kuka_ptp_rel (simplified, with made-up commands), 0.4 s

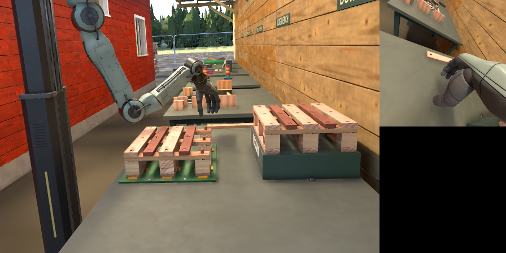R joints -16 15 110 20 -93 -27, 567 230 140, 0 0 -100, 64 77 0, 66, tips 19 14 149, 27 99 150, 5 99 150, -17 100 146. Torso joints 692. Base. Camera 300 -1465 459, 11 97 -22, 99 -12 -5

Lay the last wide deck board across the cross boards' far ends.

PTP_REL {A1 -5.87, A2 10.76, A3 -17.00, A4 4.55, A5 2.52, A6 -9.81}
GRIP(66.3)
